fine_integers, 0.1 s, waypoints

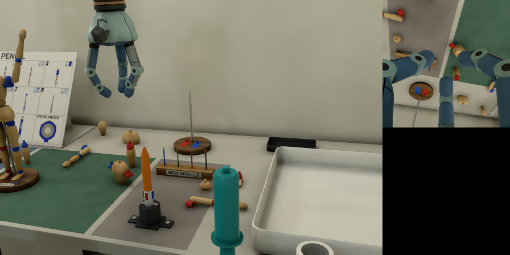R 389 18 1017, 0 0 -100, 1 100 0, 32, tips 0 -24 147, 20 12 146, -21 12 147. Base. Camera -174 -542 1202, 78 54 -33, 56 -83 -4
38890,1771,101666,132,31412,-2,3175,0,-2413,14688,2025,1202,14628,-2072,1200,14666,0,0,0

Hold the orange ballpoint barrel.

38452,829,101320,3056,31264,-4,3153,0,-2390,14601,2071,1191,14637,-2092,1154,14635,0,0,0
